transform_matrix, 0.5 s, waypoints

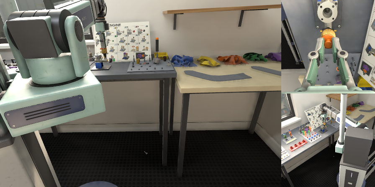R 326 504 1000, 0 0 -100, 48 88 0, 15. Base. Camera 68 -543 1161, 39 81 -44, 89 -45 -5
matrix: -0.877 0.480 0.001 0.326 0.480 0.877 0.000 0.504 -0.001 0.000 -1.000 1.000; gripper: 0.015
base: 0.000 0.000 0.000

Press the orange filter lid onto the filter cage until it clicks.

matrix: -0.877 0.481 0.001 0.326 0.481 0.877 0.000 0.504 -0.001 0.001 -1.000 0.985; gripper: 0.000
